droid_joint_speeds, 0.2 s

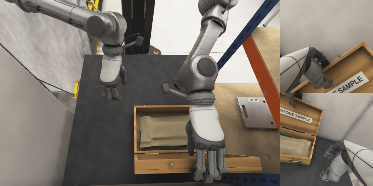R joints 65 53 -68 100 -136 75 -83, 666 -175 938, 7 19 -98, 89 -45 -2, 50, tips 13 18 134, 25 84 136, 7 84 135, -11 84 131. L joints 69 11 -58 39 -10 -32 80, 955 -5 1045, 61 -7 -79, -78 9 -62, 58, tips 13 -15 134, 25 -89 135, 6 -90 135, -11 -89 131. Torso joints 770. Base. Camera 953 -162 1473, -44 9 -89, 14 99 3

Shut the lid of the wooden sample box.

[-0.16, -0.01, 0.16, -0.07, 0.21, 0.06, 0.44, 0.52, 0.000, 0.000, 0.000, 0.000, 0.000, 0.000, 0.000, 0.000, 0.000, 0.000, 0.000, 0.000, -0.30, 0.39, 0.03, 1.22, 0.09, -0.73, -0.21, 0.50, -0.001, 0.017, 0.004, 0.000, 0.008, 0.000, 0.000, 0.020, 0.000, 0.000, -0.023, 0.000, 0.009, 0.000, 0.000, 0.00]
